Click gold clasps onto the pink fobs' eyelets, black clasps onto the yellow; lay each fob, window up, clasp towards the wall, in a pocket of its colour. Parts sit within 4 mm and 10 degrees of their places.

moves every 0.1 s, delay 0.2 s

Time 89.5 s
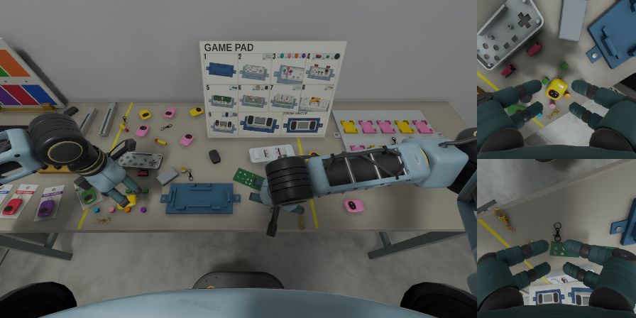C556 R525627303509596528404500529017t519483609i519516609m481516609r481484609e596568291 L427621307503600506572502431037t519526612i519474611m481473612r481526612e374553249 E500556

L495518492497534503500
L497520495498520502500
L499515497499509501500
L500508499
L501503499
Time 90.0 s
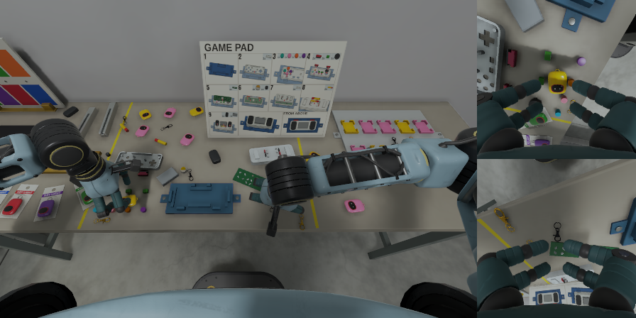C556 R525627303509596528404500529017t519483609i519516609m481516609r481484609e597568291 L424627304500600501527501404038t519527611i519473612m481473612r481527612e374554249 E500556

hold
hold
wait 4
R501502500 L500501499500499500500
R501505501500499500500 L499504498500498500500
R500512502 L498512498500497500500
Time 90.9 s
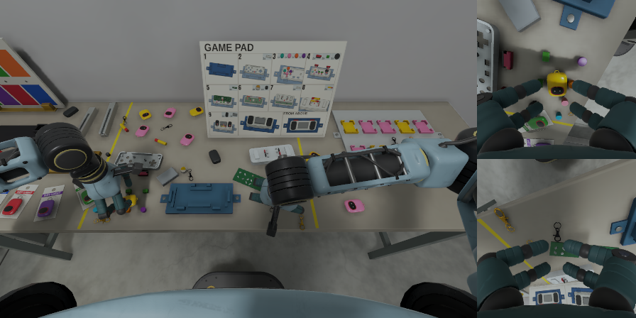C556 R525627303509596528404500529017t519483609i519516609m481516609r481484609e597568291 L424628304500600501527501404038t519527611i519473612m481473612r481527612e374554249 E500556

R500518503500499500500 L498519498500496500500
R500522502 L499523498
R501522501e499505499 L499521499
R501516500 L500515499
R501509500 L500509499
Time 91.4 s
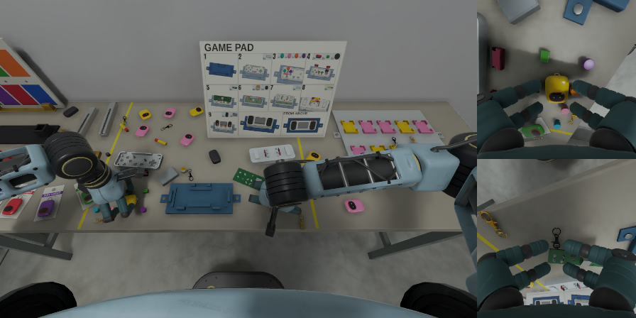C556 R525633304509596528404500528017t519483609i519516609m481516609r481484609e596570291 L424634303500600501531501405038t519527611i519473612m481473612r481527612e374555249 E500556

hold
hold
Rt500500501i500501501 Li500498501
Rt500504501i500496501m500495500r500505500
Li500498502
Rt500504501r500505500 L499501499
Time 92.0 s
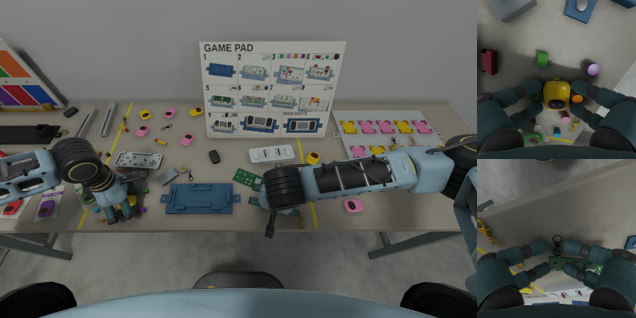C556 R525636304508596528404500528016t518483608i519516608m481516609r481484609e596571291 L424637304500600501530501405037t519527611i519474611m481473612r481527611e374556251 E500556

Rt500504501i500496501m500495500r500505500
Rt500504501i500496501m500495500r500505500 Lt500501501i500498502
Rt500504501i500496501m500495500r500505500
Rt500504501i500496501m500495500r500505500 Lr500501501
Rt500504501i500496501m500496500 Li500497502
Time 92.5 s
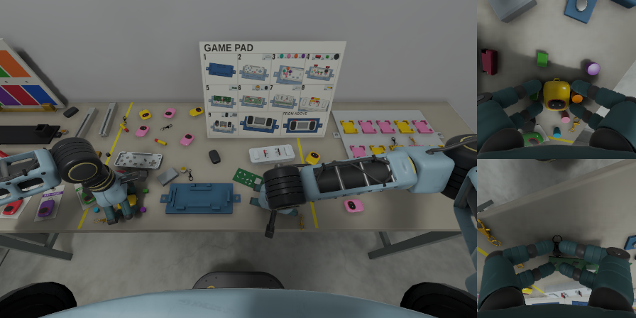C556 R525637304508596528404500528003t518490608i519510608m481510609r481491609e596571291 L424637304500600501530501405037t519527611i519473611m481473612r481527611e374556251 E500556

Rt500500501i500500501m500499499r500501499
Rt500502499i500497498m500496497r500504497
hold
hold
Lr500501500
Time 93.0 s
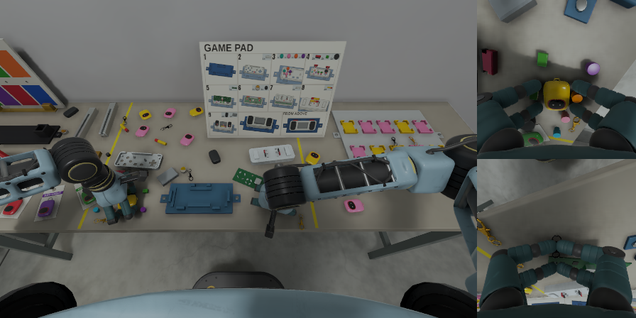C556 R525636304508596528404500528000t518493609i519507608m481507609r481494609e596571291 L424637304500600501530501405038t519527612i519473611m481473612r481527612e374556251 E500556

R500501499
hold
Lr500501500
Li500497502
L498501499
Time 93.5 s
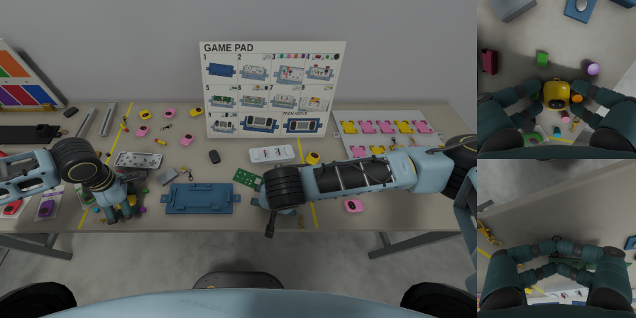C556 R525637304508596528404500528000t518494608i519507608m481506609r481494609e596571291 L424637304500600501530501405038t519527612i519473612m481473612r481527612e374556251 E500556

L497500499
hold
L497501499t499499498i500499499m500501498r500498498
L497503499t500498498i500502498m500502498r500497498
L497505499t500497498i500502498m500503498r500497498
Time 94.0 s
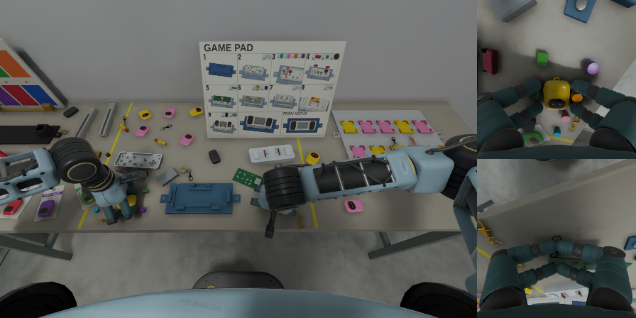C556 R525637304508596528404500528000t518494608i519507608m481506609r481494609e595571291 L423637304500600501530501405038t519527612i519473612m481473612r481527612e374555251 E500556

Lt500496499i500504499m500503499r500496499
L498503498t500496499i500505500m500504499r500496499
Lt500496499i500505500m500504499r500495499
Lt500499500i500505500m500501499r500499500
Lt500496498i500506497m500507496r500494497
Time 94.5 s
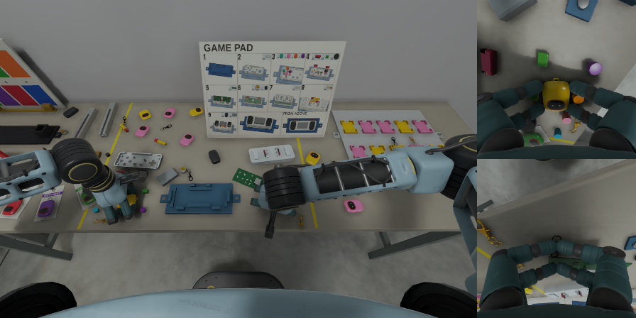C556 R525637304508596528404500528000t518494608i519507608m481506609r481494609e595571291 L423638304500600501530501405030t518522609i519476609m481477610r481522609e374556251 E500556

Lt500491494i500513492m500514491r500487492
Lt500489493i500517489m500517489r500483489
L498502497t500492495i500514492m500514492r500486492
Lt500496498i500510495m500510495r500490495
Li500507497m500508496r500493496
Li500508496r500492496
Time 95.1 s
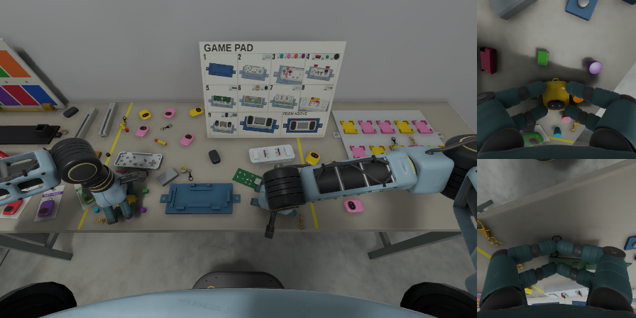C556 R525637304508596528404500528000t518494608i519507608m481506609r481494609e595571291 L423638304500600501531501405022t518518607i519480607m481480607r481519607e374556251 E500556

Lt500496498m500509496
Lt500497498m500508496
L499502498t500500501i500503499m500504499r500497499
L499501498t500506503i500497503m500496503r500504503
L499500499t500509505i500493505m500493505r500508505
Lt500509505i500492505m500492505r500509505
L498501499i500491505m500492504r500509504
Lt500502501i500490505m500496502r500504502
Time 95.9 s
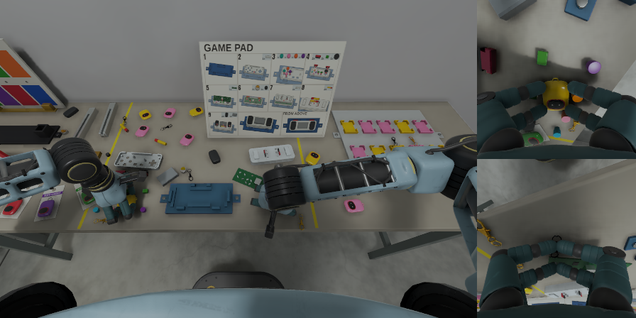C556 R525637304508596528404500528000t518494608i519507608m481506609r481494609e595571291 L423637303500600501530501405030t518525611i519479608m481477609r481523610e374556251 E500556

Lt500502500m500499500r500502500
Li500490504r500501500
Li500489504
Li500489504
Li500488505
hold
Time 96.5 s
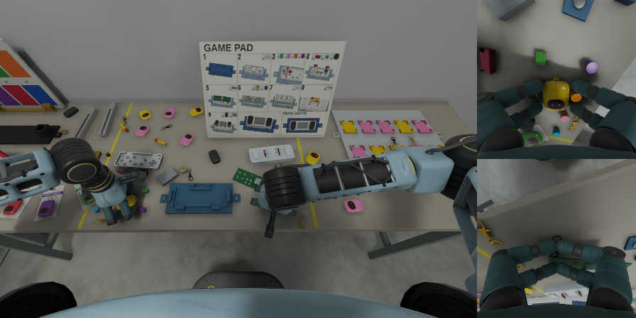C556 R525637304508596528404500528000t518494608i519507608m481506609r481494609e595571291 L423637303500600501530501405035t518527611i519476610m481473612r481527611e374555251 E500556

Li500488505
Li500488504
L496501501t500500501
L494500501t500500501i500488503
Lt501500500
Lt500499498i500494501m500502498r500498498
L494503501t500498498i500500499m500503498r500497498
L494505501t500497498i500502498m500503498r500497498
L495505501t500496499i500502499m500503499r500496499
Li500505500m500504499r500496499
Lt500495500m500504500r500495500
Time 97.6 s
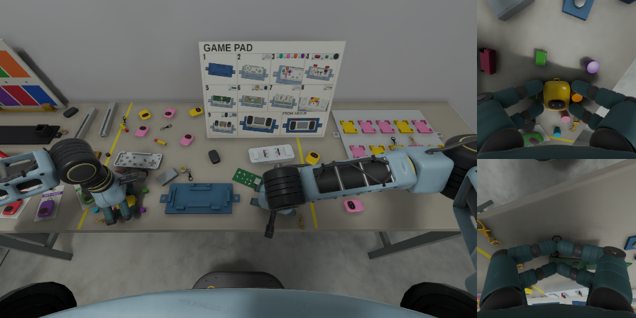C556 R525637304508596528404500528000t518494608i519507608m481506609r481494609e595571291 L423638303500600501529501404031t519525610i519477609m481475610r481525610e374556250 E500556

Lt500499499i500501500m500502499r500498499
Lt500497498i500503499m500505497r500495497
hold
hold
Lm500504498r500496498
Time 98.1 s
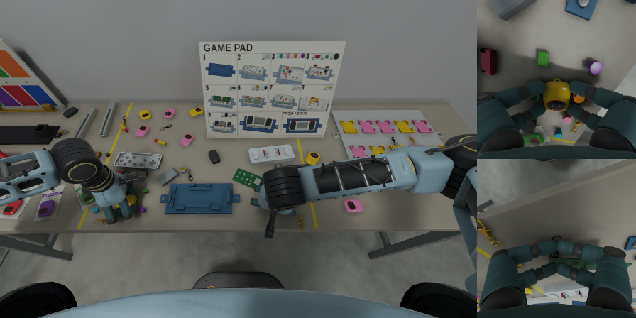C556 R525637304508596528404500528000t518494608i519507608m481506609r481494609e595571291 L423638304499600501530501404027t519522609i519479607m481478609r481522609e374556251 E500556

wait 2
L496501498t500499499i500501500m500502499r500498499
Lt500499500i500501500m500501500r500499500
L496500498t500502500i500498500m500498500r500502500
L496499498t500503501i500497501m500497501r500503501
Lt500504502i500495503m500496502r500504502
Lt500503503i500494505
Li500493505
L495500499t500502502i500492505
Li500491504r500501501
Lt500502501i500491504
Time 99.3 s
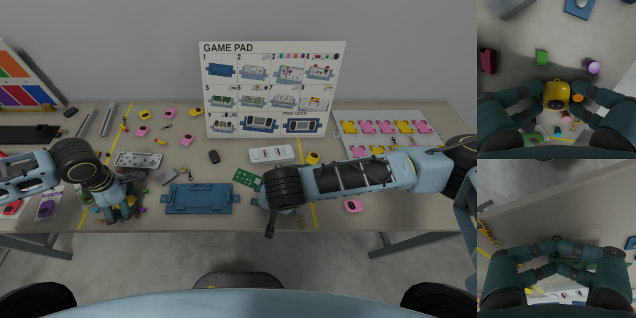C556 R525637304508596528404500528000t518494608i519507608m481506609r481494609e595571291 L423637303500600501529501404033t519526611i519477610m481473611r481526611e374556250 E500556

Li500491504
Li500490504
hold
Li500489503
L494501500i500489503
L492501500i500488503
hold
R499501500 L491501501i500488503
L492502501t500498498i500499499m500503498r500497498
L492505501t500497498i500501498
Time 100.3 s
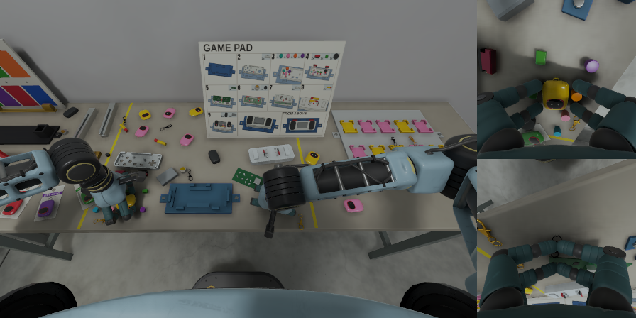C556 R525637304508596528404500528000t518494608i519507608m481506609r481494609e595571291 L422637303500600501529501404037t519528612i519475611m481473611r481527612e373555250 E500556

L492506501t500497498i500501498m500503498r500497498
Lt500496499i500505500m500503499r500497499
Lt500496499m500504499r500496499
Lt500495500m500505500r500495500
Lt500498499i500502500m500503498r500496498
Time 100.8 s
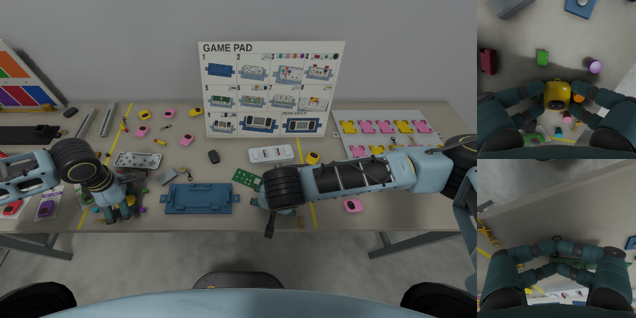C556 R524637304508596528404500528000t518494608i519507608m481506609r481494609e594571291 L422638304499600501529501404030t519525609i519479608m481476609r481524609e373556251 E500556

Lt500497498i500503499m500504497r500495497
Lm500504497
hold
Lr500496498
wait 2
L493502497t500499499i500501500m500502499r500498499
L493501497t500500501i500501500m500501500r500500499
L493500497t500502500i500498500m500498500r500502500
L493499497t500503501i500496500m500497501r500503501
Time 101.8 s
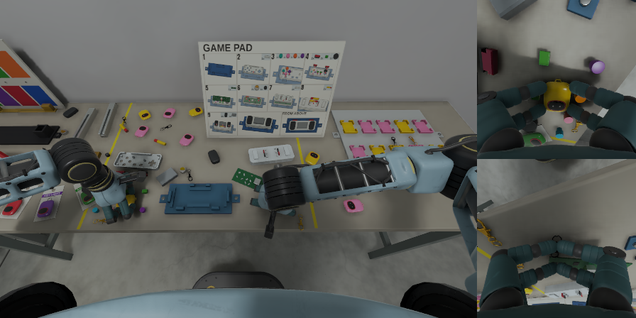C556 R524637304508596528404500528000t518494608i519507608m481506609r481494609e595571291 L422638304499600501529501404026t519523609i519481607m481478609r481522609e373556250 E500556

Lt500504503i500493504m500496503r500504503
Li500492505m500496503
Lt500504503i500491505
Lt500503503i500491505m500499501
Lt500503502i500490504
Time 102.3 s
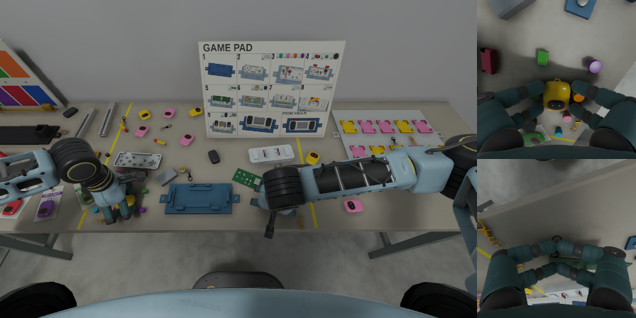C556 R524637304508596528404500528000t518494608i519507608m481506609r481494609e595571291 L422637304499600501529501404032t519526611i519478609m481474611r481526611e373556250 E500556

Lt499503502i500490504
Li500489504
Lt499504502
Li500488504
Li500488503
L491502500t500502501i500487503
L489502501i500486503
L488501501
Li500486503
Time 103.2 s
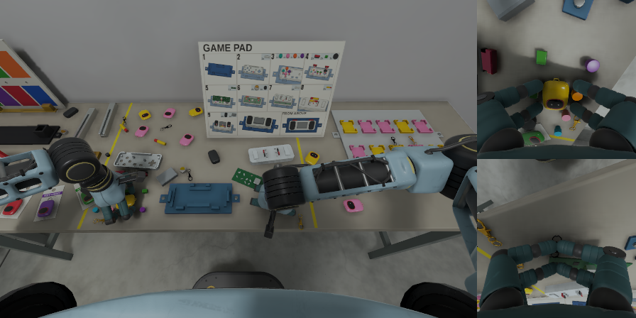C556 R524637304508596528404500528000t518494608i519507608m481506609r481494609e594571291 L422637304500600501528501404037t519528612i519475611m481473612r481527612e373555250 E500556

L488503501t500498498i500498499m500502498r500497498
L489505501i500500498
L489506501t500497498i500501499m500502498
L489505500t500497498i500505500m500503499r500497499
Lt500496499m500504499r500497499
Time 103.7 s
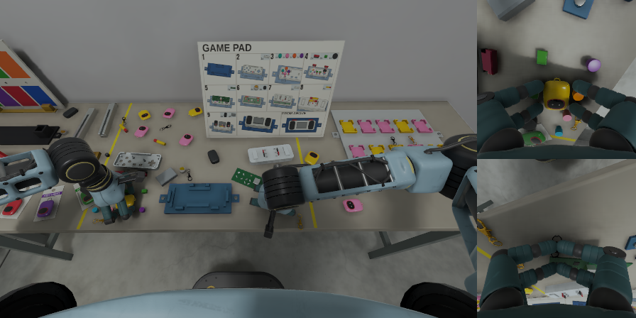C556 R524637304508596528404500528000t518494608i519507608m481506609r481494609e594571291 L421637304499600501528501404034t519527611i519477609m481474611r481526611e373556250 E500556

Lt500496499i500504501r500497499
Lt500500499i500499501m500506499r500499499
Lt500497498i500503499m500505497r500495497
hold
hold
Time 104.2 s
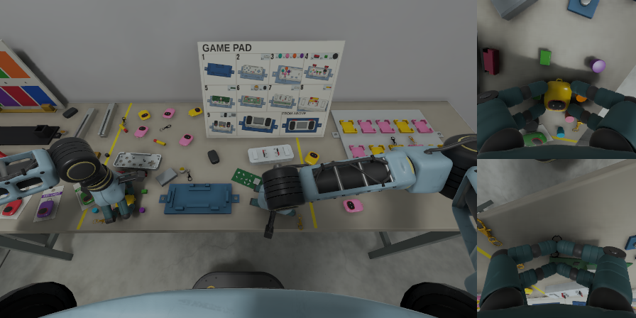C556 R524637304508596528404500528000t518494608i519507608m481506609r481494609e594571291 L421638304499600501528501404027t519525609i519482608m481478610r481524610e373556250 E500556

L490502497t500498500i500502500m500503499r500496499
L490501497t500499500i500501500m500501500r500499500
Lt500501500i500499500m500499500r500501500
L490500497t500502501i500496500m500497500r500503501
Lt500503503i500495501m500496501r500504502
Lt500504503i500490504m500495502
Lt500504504i500489505m500497502
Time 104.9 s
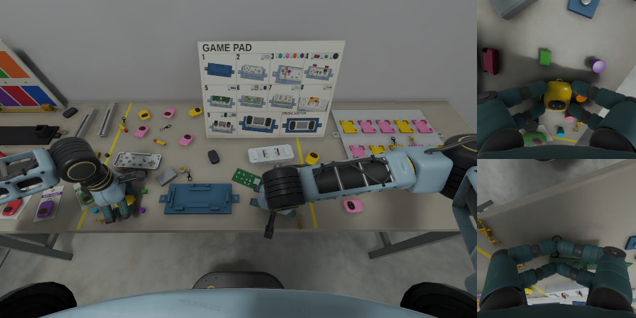C557 R524637304508596528404500528000t518494608i519507608m481506609r481494609e594571290 L421637304499600501528501404028t519525610i519481607m481476609r481525610e373556250 E500556

Lt500505503i500487505
Lt500505503i500486505
Lt500505503i500485505
Lt500505503i500484505
L489502499t500505503i500483505
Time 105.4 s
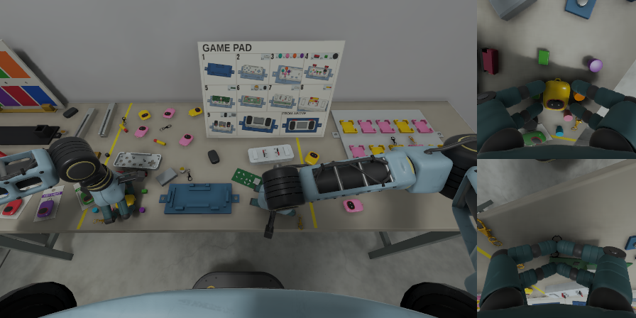C556 R524637304508596528404500528000t518494608i519507608m481506609r481494609e594571291 L421637304499600501528501404032t519527612i519478610m481473611r481527611e373556250 E500556

Li500483504
Lt500505502i500482504
Lt500506502i500481504
Li500481504
L489502500i500480504
L489501500
L489500500i500479503
L489499501i500479503
L488495501i500479503
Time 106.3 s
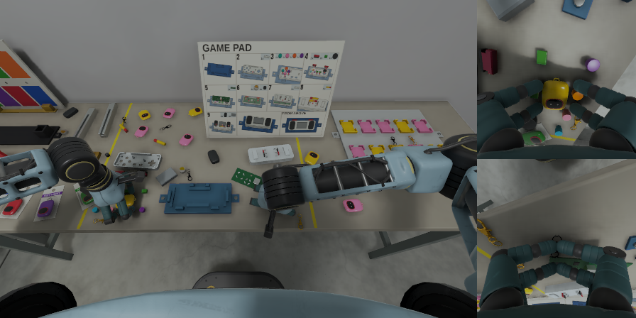C556 R524637304508596528404500528000t518494608i519507608m481506609r481494609e594571291 L422637304500600501528501404037t519529613i519475611m481473611r481527611e373555250 E500556

L488488501i500479503
L488481502
L488476502t500501499i500481501
L489479500t500498497i500484499
L496486499t500497497i500499497
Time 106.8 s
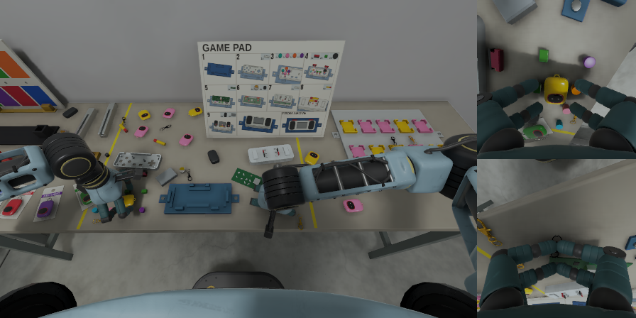C556 R524637304508596528404500528000t518494608i519507608m481506609r481494609e594571291 L421633304499600501527501404047t519531615i519468615m481473611r481527611e373555249 E500556

Lt500498498i500504496
L503497500t500499499i500505496
hold
hold
hold
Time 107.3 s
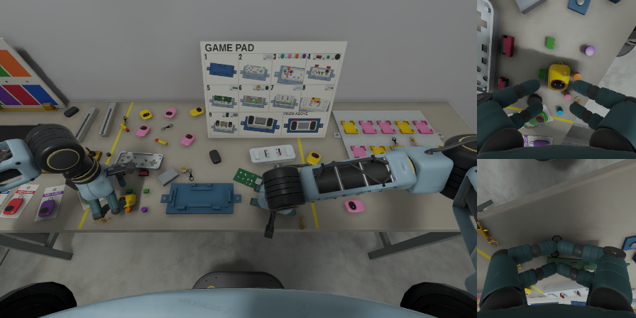C556 R525637304508596528404500528000t518494608i519507608m481506609r481494609e596571291 L420628304500600501531501405039t519527612i519472612m481473611r481527611e374554246 E500556

hold
L503501499500502500500
L505504499500504500500
L507512499500507500500
L508518500500508500500
L507521500
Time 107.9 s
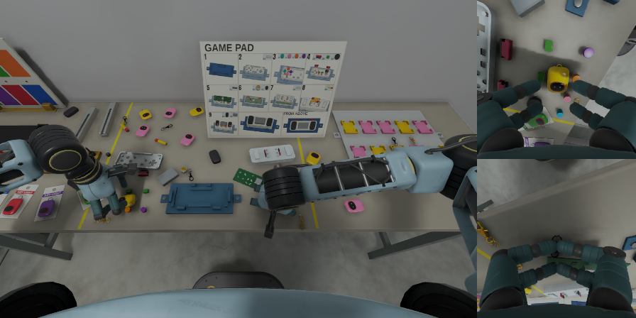C556 R525637304508596528404500528000t518494608i519507608m481506609r481494609e596571291 L421629304500600501528501404039t519527611i519473612m481473611r481527611e374554247 E500556

L504519499
L502513499
L500510498
Lt500503502
Lt500503502
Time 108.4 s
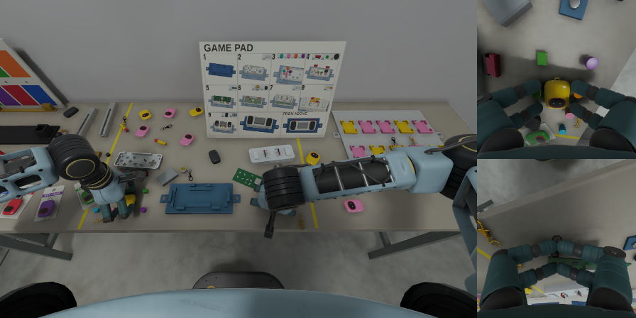C556 R525637304508596528404500528000t518494608i519507608m481506609r481494609e595571291 L423637304500600500522500403036t519525610i519473611m481473611r481527611e374556250 E500556

Lt500503502
Lt500503502
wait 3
L496500498
L494500498
hold
Lt500498499i500503498m500503498r500497498
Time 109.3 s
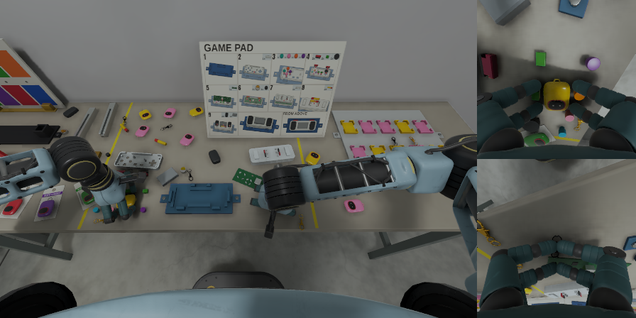C556 R525637304508596528404500528000t518494608i519507608m481506609r481494609e595571291 L423637304500600501522501403038t519527612i519473611m481473611r481527611e374556250 E500556

L495503498t500498498
L495505498t500497498r500497498
Lt500497498i500503498m500503499r500496499
L495503498t500496499i500504499m500504499r500496499
L495503498t500495500i500504500m500504500r500495500
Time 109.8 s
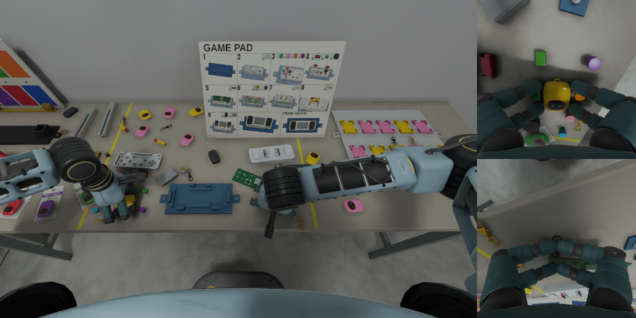C556 R525637304508596528404500528000t518494608i519507608m481506609r481494609e595571291 L422638304500600501522501403035t519525610i519474610m481475610r481524609e374556250 E500556

Lt500495500i500505500m500499500r500501500
Lt500495500r500501500
Lt500495499
Lt500499499i500501499r500499499
Lt500495497i500509495m500509496r500491496
Lt500490493i500516489m500516490r500484490
Lt500486491i500521486m500520487r500481487
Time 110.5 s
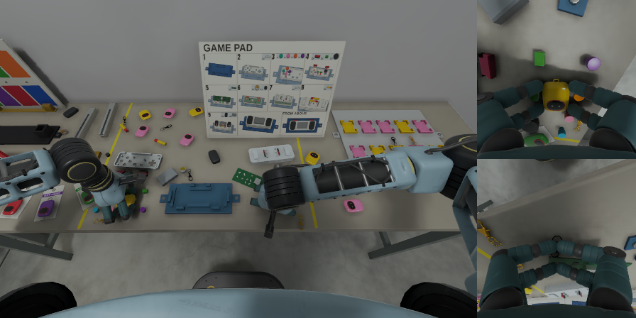C556 R525637304508596528404500528000t518494608i519507608m481506609r481494609e595571291 L422638304500600501522501403030t519522609i519476610m481475610r481523609e374556250 E500556

Lt500488492i500517489m500517489r500484489
Lt500493496i500511494m500511494r500488493
Lt500496498i500505497m500506497r500494497
L495502498t500501500i500500499m500499500r500499500
L495501498t500502500i500498500m500498500r500502500
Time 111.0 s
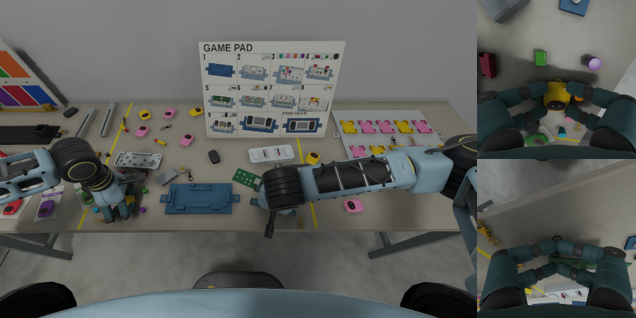C556 R525637304508596528404500528000t518494608i519507608m481506609r481494609e595571291 L422638304500600501523501403021t519519607i519482606m481480607r481519607e374556251 E500556

L495500498t500504501i500496501m500497502r500504501
Lt500507503i500493504m500494505r500507504
L495500498t500509504i500490506m500492506r500508505
Lt500510505i500488507m500492506r500507505
Lt500511505i500488506m500496502r500503502
